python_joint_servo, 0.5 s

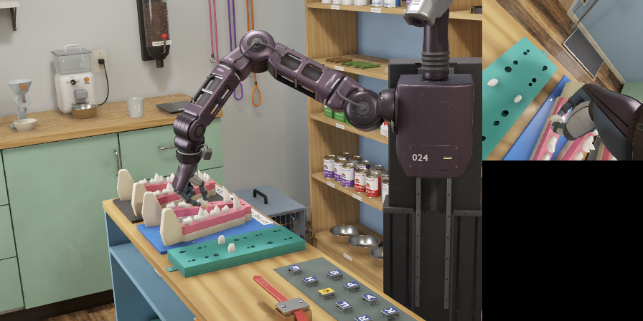R joints 20 124 -70 95 115 -49 26, 157 -575 123, -43 38 -82, 41 -73 -55, 4, tips 13 25 104, 13 47 105, 5 37 58, -8 35 51, -18 33 46. Torso joints 712. Base. Camera 1787 19 712, -92 -27 -27, -27 96 -5
arm.servo_j([0.341, 2.157, -1.217, 1.662, 2.011, -0.853, 0.462])
arm.gripper.move(0.004)
arm.move_thumb(0.013, 0.025, 0.104)
arm.move_index(0.013, 0.047, 0.105)
arm.move_middle(0.005, 0.037, 0.058)
arm.move_ring(-0.008, 0.035, 0.051)
arm.move_little(-0.018, 0.033, 0.046)
torso.move(0.712)
base.move(0.000, 0.000, 0.000)

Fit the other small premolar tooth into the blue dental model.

arm.servo_j([0.717, 2.325, -1.567, 1.813, 1.933, -0.645, -0.308])
arm.gripper.move(0.000)
arm.move_thumb(0.013, 0.030, 0.103)
arm.move_index(0.014, 0.044, 0.104)
arm.move_ring(-0.009, 0.034, 0.052)
